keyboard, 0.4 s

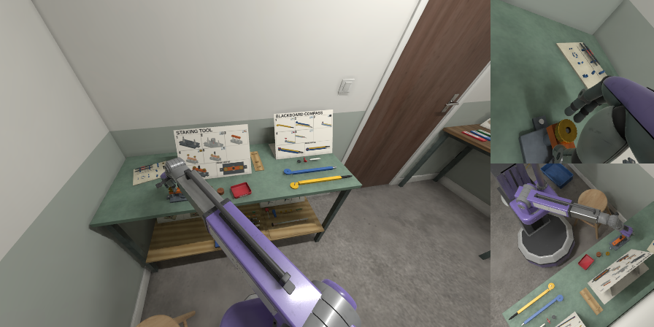R -382 671 580, 0 100 0, -77 0 64, 41, tips 15 20 122, 24 75 123, 6 75 123, -9 31 79, -18 32 70. Base. Head -10 41. Camera 1544, 0 66 76, 100 0 0

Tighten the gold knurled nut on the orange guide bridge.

> s1 x7 thumb -1 5 0 index 0 -3 0 middle 0 -5 0
